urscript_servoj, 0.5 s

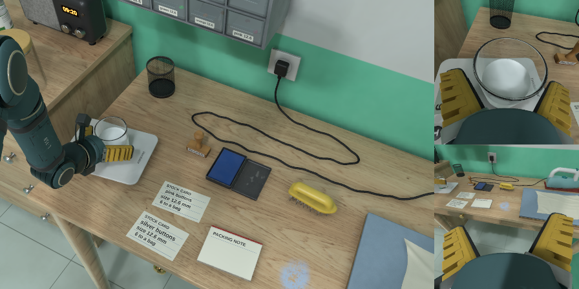R joints 2 20 -10 145 107 53 -3, 441 -80 268, 52 80 -30, 85 -50 16, 87. L joints 63 39 -13 117 149 58 5, 311 675 70, 65 60 -47, 67 -74 0, 87. Torso joints 94. Camera 316 0 870, 24 57 -78, 94 -33 5
servoj([0.0384, 0.3476, -0.1673, 2.5256, 1.8662, 0.9281, -0.0594]) # right
rq_move(1) # right
servoj([1.1013, 0.6878, -0.2188, 2.0347, 2.5968, 1.0175, 0.0860]) # left
rq_move(0) # left
set_torso([0.094])

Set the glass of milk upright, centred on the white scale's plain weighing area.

servoj([1.1416, 0.5300, -0.2658, 2.2807, 2.5170, 1.1174, 0.0553]) # left
